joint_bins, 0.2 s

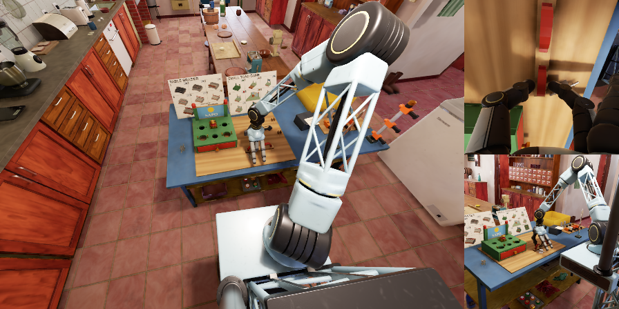R joints 31 42 35 120 -45 33 -148, 612 -24 58, -1 0 -100, -100 -8 1, 24, tips 0 -25 176, 30 124 157, 0 23 178, -30 124 157. Torso joints 560. Base. Camera 12 193 860, 57 -8 -82, -14 -99 0

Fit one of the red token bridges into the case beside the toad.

129 127 129 128 130 129 127 41 128 128 128 128 128 128 128 128 128 128 128 128 128 128 128 128
